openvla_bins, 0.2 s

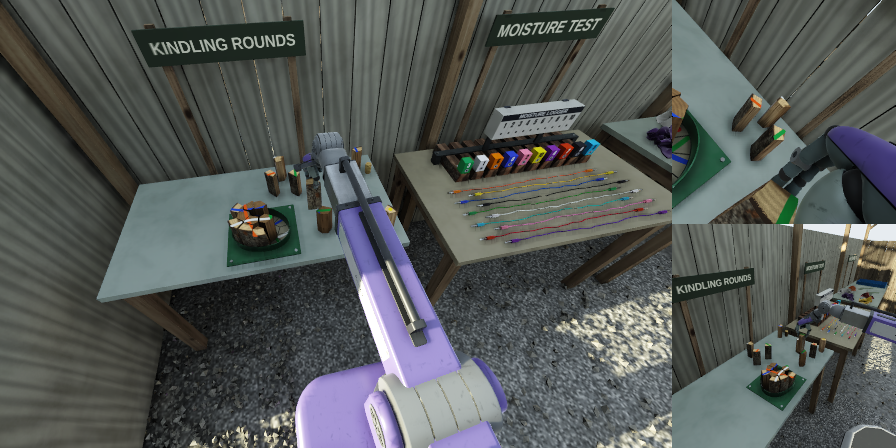R -80 -148 917, 1 64 77, -42 -70 58, 33, tips 15 21 122, 24 69 123, 7 70 123, -8 29 64, -17 31 56. Base. Head -12 50. Camera 874, 0 -64 -77

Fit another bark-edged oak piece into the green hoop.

94 141 117 128 113 113 50 128 128 128 128 128 128 128 128 128 128 128 128 128 128 128 128 128 128 128 128
